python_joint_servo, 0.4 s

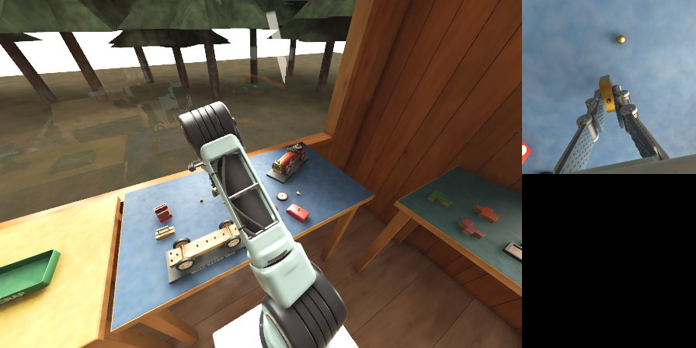R joints -10 49 -14 77 13 55 63, 630 16 67, 1 0 -100, 94 35 1, 15. Torso joints 332. Base. Camera -4 96 677, 68 -34 -65, -45 -89 0
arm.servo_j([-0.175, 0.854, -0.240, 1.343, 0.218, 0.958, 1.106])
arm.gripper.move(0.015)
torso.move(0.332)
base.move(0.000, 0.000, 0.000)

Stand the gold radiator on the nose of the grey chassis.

arm.servo_j([-0.270, 0.654, -0.186, 1.586, 0.138, 0.907, 0.951])
arm.gripper.move(0.007)
